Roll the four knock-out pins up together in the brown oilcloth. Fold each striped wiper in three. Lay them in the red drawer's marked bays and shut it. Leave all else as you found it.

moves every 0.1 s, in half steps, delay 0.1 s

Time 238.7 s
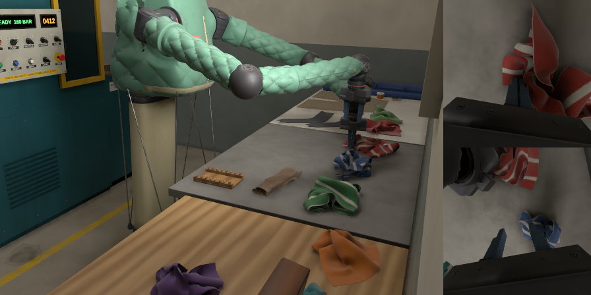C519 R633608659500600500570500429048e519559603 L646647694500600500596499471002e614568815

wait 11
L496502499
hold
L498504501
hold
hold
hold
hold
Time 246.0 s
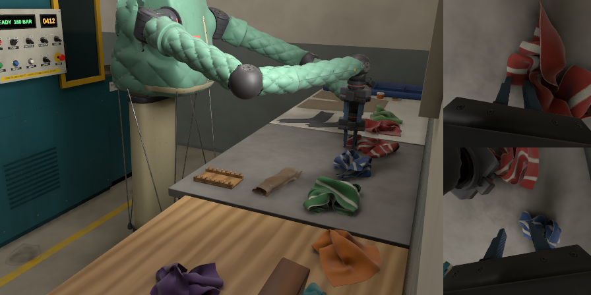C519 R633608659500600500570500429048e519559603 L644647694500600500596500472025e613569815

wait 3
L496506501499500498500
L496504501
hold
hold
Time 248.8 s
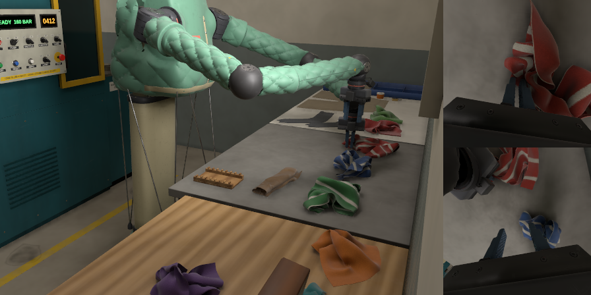C519 R633608659500600500570500429048e519559603 L644647694502600499596498472003e613569815

L494506502501500502505
hold
L496504501500500500495
hold
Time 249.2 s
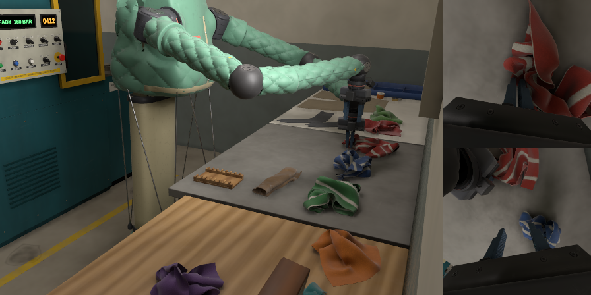C519 R633608659500600500570500429048e519559603 L644647694501600499596498472006e613569815

hold
L496506499
hold
hold
L496504501
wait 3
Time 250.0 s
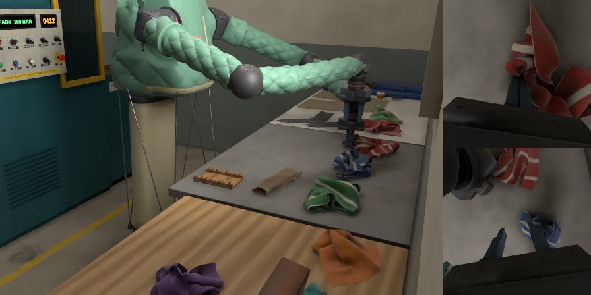C519 R633608659500600500570500429048e519559603 L644647694502600499596498472002e613569815

R491496497501498502500 L492498507501508502500
R483494493501496502500 L487490512501518502500
R476492489500492500500 L485478519501526502500
R469492489500490500500 L482466522501532502500
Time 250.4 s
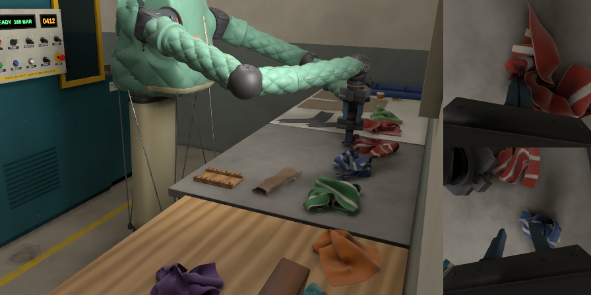C519 R631607658500600500572500431048e517559601 L642646696501600499592499462002e613568818

R461492489500490500500 L480458525502534501500
R457492490502492499500e480500481 L479456525502536501500
R456494493505492496500 L477450526501536502500
R457494496510492493500 L473448527501534502500e505472517
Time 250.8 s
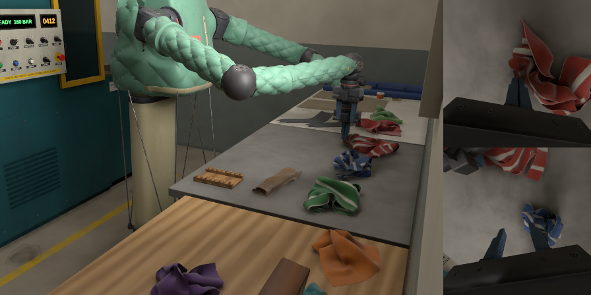C519 R623606656501600501577500436048e511559595 L638637701500600500580500440002e614563824

R452496500514492491500 L473440529500534500500
R451494503516494491500 L471436528500534500500
R447496504514494491500 L469436528502536501500
R445496504516492491500 L469432528502536501500
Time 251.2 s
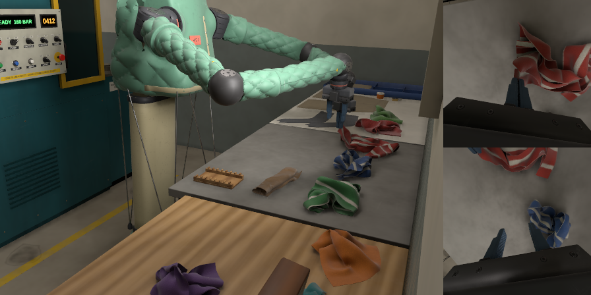C519 R613606657507599511580501440048e499563588 L633625707500600500563500422002e614556832

R445494504515492489500 L469432528500536500500
R445494504515494489500 L469436528500534500500e502468520
R444494507516494491500 L469432528500536500500
R447498510516492491500 L466432527501536502500
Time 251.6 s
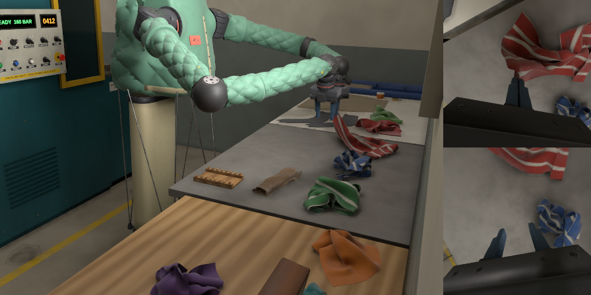C519 R602605658513597522583502444048e486568582 L627612713500600500541500409002e614549839

R450498513516494491500 L466432525501534502500
R449500518516496491500 L464430526502534499500
R451498519517496488500 L461426524502532499500
R451500525517498488500 L458420521500532500500
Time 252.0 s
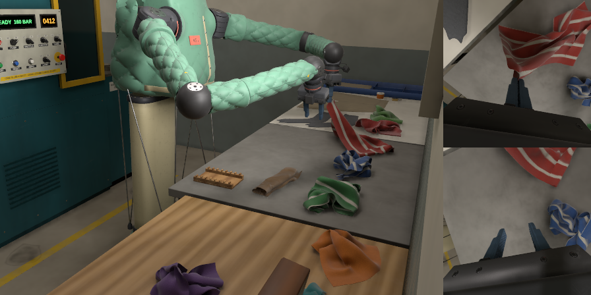C519 R592605662519592534585501447048e474573579 L620598719501600500518500402002e613543845

R454502527517498488500e451524492 L456420520501532502500e502466508
R455502531517498488500 L456420520501532502500
R456502533520498490500 L455420518500532500500
R454502533520500490500 L456418520500532500500
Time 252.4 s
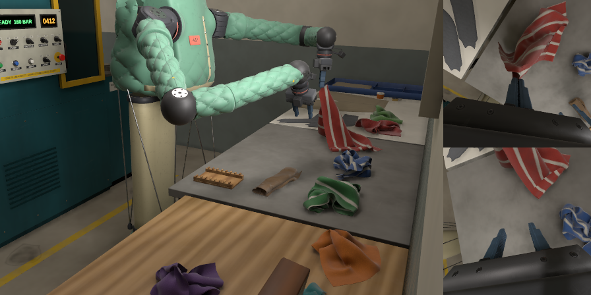C519 R583606668526586545586501448048e463577577 L612582723500600500495500400002e613536849

R456502533519500488500 L456418520502532499500
R455502531519498488500 L455420518502532501500
R456502533519498488500 L455418518501532502500e502468499
R455502531519498488500 L458418519500532500500e501466504
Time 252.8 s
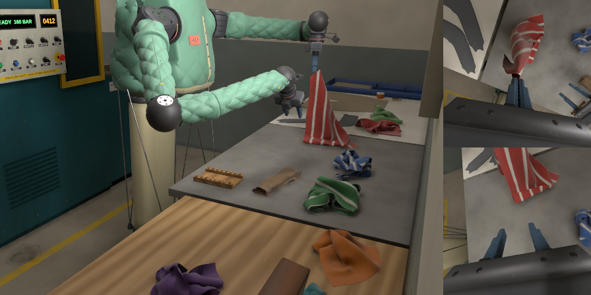C519 R575607674533576556586501449048e451583577 L603566727500600500472500404002e613529851

R454502533519498488500 L456418520500532500500e501464498
R456502533518498490500 L458424519502532499500
R467498523514500491500 L467438514502524501500
R476502518510500493500 L476458510501516502500
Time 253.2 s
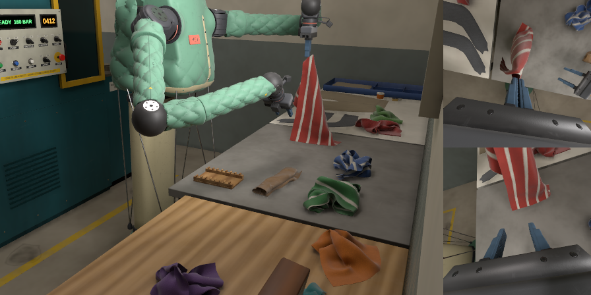C519 R566607681537566565586500450048e441587577 L595550731501600501452501412002e612522852

R488500508 L487478504500508500500
L494492502500504500500
L498498501
hold
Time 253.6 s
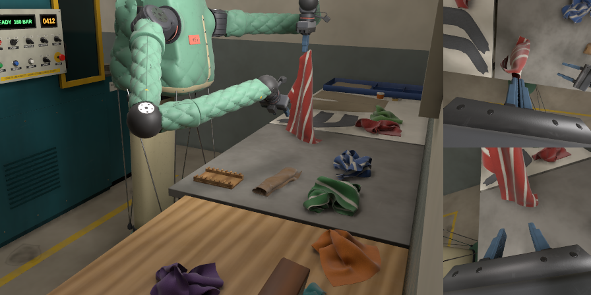C519 R565608682539564566586500450048e439588578 L594548731500600501449501414002e612522852

hold
hold
R496498501
L494496502
